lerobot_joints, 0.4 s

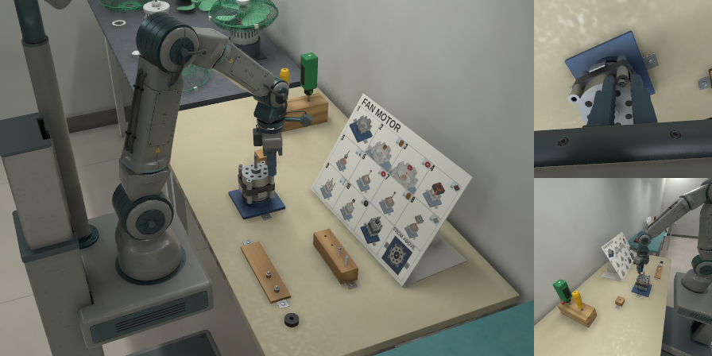R joints -2 10 17 125 -5 46 42, 421 109 124, 0 -1 -100, -34 -94 1, 15. Torso joints 403. Base. Camera -139 -1171 1112, 32 74 -59, 92 -40 -1
{"j1.pos": -2.1, "j2.pos": 9.5, "j3.pos": 16.6, "j4.pos": 124.5, "j5.pos": -4.9, "j6.pos": 46.5, "j7.pos": 41.6, "grip.pos": 14, "t1.pos": 402.6, "forward.pos": 0.0, "left.pos": 0.0, "turn_left.pos": 0.0}

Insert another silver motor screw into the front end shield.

{"j1.pos": 4.5, "j2.pos": 7.2, "j3.pos": 13.2, "j4.pos": 123.5, "j5.pos": -2.4, "j6.pos": 49.6, "j7.pos": 29.8, "grip.pos": 16, "t1.pos": 402.6, "forward.pos": -0.2, "left.pos": 0.0, "turn_left.pos": 0.0}
